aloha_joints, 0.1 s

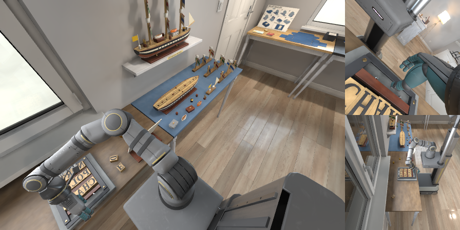R joints 2 67 65 91 -28 79 -113, 290 288 46, 0 0 -100, -100 0 0, 43, tips 13 11 105, 18 67 105, 3 67 105. Torso joints 488. Base. Head -48 50. Camera -9 101 696, 43 -49 -76, -75 -67 0
[0.043, 1.161, 1.142, 1.583, -0.482, 1.376, -1.974, 0.54, 0.013, 0.011, 0.105, 0.018, 0.067, 0.105, 0.003, 0.067, 0.105, 0.488, 0.000, 0.000, 0.000, -0.843, 0.865]

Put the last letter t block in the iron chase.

[0.026, 1.193, 1.118, 1.517, -0.495, 1.403, -2.009, 0.54, 0.013, 0.011, 0.105, 0.018, 0.067, 0.105, 0.003, 0.067, 0.105, 0.488, 0.000, 0.000, 0.000, -0.842, 0.864]
